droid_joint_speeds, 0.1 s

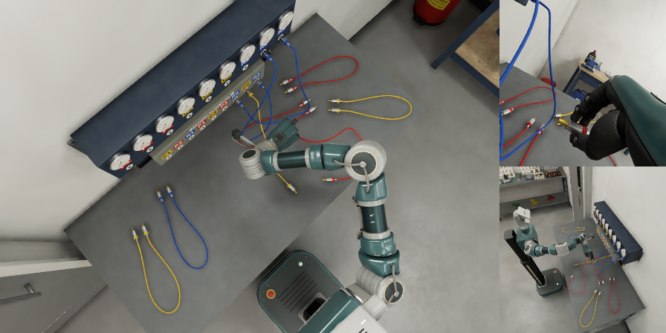R joints 117 34 -133 93 -117 114 -40, 578 -343 212, 12 -54 -83, -4 -84 54, 10, tips 13 27 124, 24 52 125, 6 53 125, -10 43 56, -22 41 51. Torso joints 683. Base. Camera 377 21 1322, 16 -15 -97, -69 -73 0

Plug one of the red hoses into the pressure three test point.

[0.00, 0.01, 0.00, 0.01, 0.00, 0.00, 0.00, 1.00, 0.000, 0.000, 0.000, 0.000, 0.000, 0.000, 0.000, 0.000, 0.000, 0.000, 0.000, 0.000, 0.000, 0.000, 0.000, 0.000, 0.115, 0.228, 0.01]
